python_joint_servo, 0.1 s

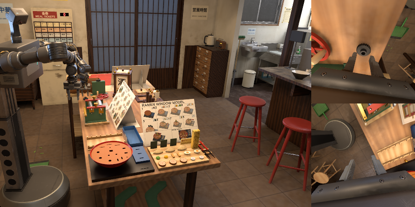R joints 107 17 -110 121 -68 7 102, 430 -120 282, -1 1 -100, 100 0 -1, 49. L joints 76 67 -123 97 -55 -22 -141, 355 570 48, -4 26 -97, -99 -16 0, 38. Torso joints 862. Base. Camera 885 -1792 941, 7 92 -38, 100 -5 4
right.servo_j([1.872, 0.301, -1.925, 2.105, -1.192, 0.123, 1.778])
right.gripper.move(0.049)
left.servo_j([1.333, 1.164, -2.142, 1.691, -0.960, -0.386, -2.453])
left.gripper.move(0.038)
torso.move(0.862)
base.move(0.000, 0.000, 0.000)

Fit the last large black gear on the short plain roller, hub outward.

left.servo_j([1.290, 1.138, -2.145, 1.649, -0.914, -0.383, -2.463])
